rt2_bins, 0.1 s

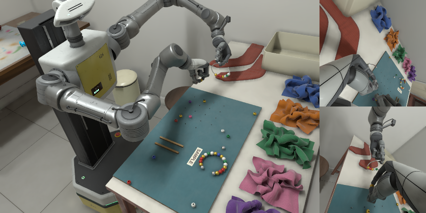R 553 202 90, 19 7 -98, 52 84 16, 0, tips 18 40 122, 19 63 124, 7 48 68, -11 45 61. L 603 308 139, 1 -98 -17, -58 -14 80, 1, tips 17 -39 134, 17 -63 135, 7 -49 68, -11 -47 60. Camera 888 -717 786, -41 64 -65, 89 45 -11

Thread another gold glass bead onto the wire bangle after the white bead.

0 140 135 136 132 116 129 255 128 128 128 128 128 128 128 128 128 128 128 128 128 128 128 128 128 128 255 128 128 128 128 128 128 128 128 128 128 128 128
